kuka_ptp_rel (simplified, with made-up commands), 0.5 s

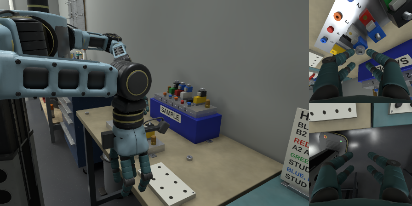R joints 94 108 -106 133 -99 82 -81, 297 -404 991, 0 0 -100, 27 -96 0, 32, tips 19 -24 131, 19 24 131, -19 24 131, -19 -24 131. L joints 86 45 -106 131 -126 69 159, 398 81 971, 34 -16 -93, 42 91 0, 25, tips 19 21 131, 19 -21 131, -19 -20 131, -19 21 131. Torso joints 781. Base. Camera 264 -788 1288, 20 93 -30, 98 -21 2

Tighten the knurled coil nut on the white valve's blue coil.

R: PTP_REL {A1 0.03, A2 0.00, A3 0.04, A4 -0.05, A5 0.07, A6 0.06, A7 -0.06}
R: GRIP(31.4)
L: PTP_REL {A1 3.53, A2 4.93, A3 -2.52, A4 -3.18, A5 15.08, A6 -13.77, A7 -46.02}
L: GRIP(3.5)
L: SET_thumb({thumb_x 0.0, thumb_y -6.1, thumb_z 0.1})
L: SET_index({index_x 0.0, index_y 8.4, index_z -2.1})
L: SET_middle({middle_x 0.0, middle_y 7.2, middle_z -0.9})
L: SET_ring({ring_x 0.0, ring_y -7.5, ring_z -1.0})
